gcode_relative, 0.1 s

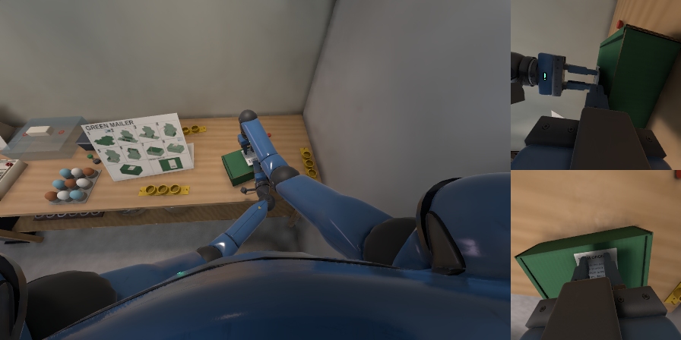R 663 -62 96, 5 1 -100, 28 -96 0, 30. L 572 -85 97, 99 6 -11, -11 -3 -99, 0. Base. Camera 97 -11 810, 52 -8 -85, -15 -99 0

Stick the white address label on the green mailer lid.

T2 G91 G1 X-6.3 Y-0.6 Z0.7 A0.0 B0.0 C0.0 S7.4
